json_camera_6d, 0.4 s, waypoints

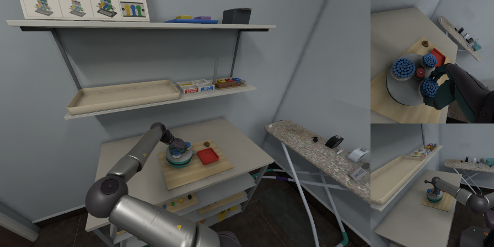R -49 178 827, -6 83 55, 93 -16 34, 46, tips 14 13 124, 24 75 125, 6 74 125, -10 43 56, -22 42 51. Base. Camera 741, 0 -82 -57
{"arm": {"position": [-0.049, 0.178, 0.827], "rotation": [-0.374, -0.534, 0.758, 0.925, -0.158, 0.345], "gripper": 0.046, "thumb": [0.014, 0.013, 0.124], "index": [0.024, 0.075, 0.125], "middle": [0.006, 0.074, 0.125], "ring": [-0.010, 0.043, 0.056], "little": [-0.022, 0.042, 0.051]}, "base": [0.000, 0.000, 0.000]}

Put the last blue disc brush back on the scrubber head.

{"arm": {"position": [-0.050, 0.193, 0.836], "rotation": [-0.374, -0.527, 0.763, 0.926, -0.157, 0.345], "gripper": 0.032, "thumb": [0.019, 0.055, 0.112], "index": [0.022, 0.054, 0.120], "middle": [0.005, 0.054, 0.118], "ring": [-0.011, 0.044, 0.056], "little": [-0.021, 0.042, 0.050]}, "base": [0.000, 0.000, 0.000]}
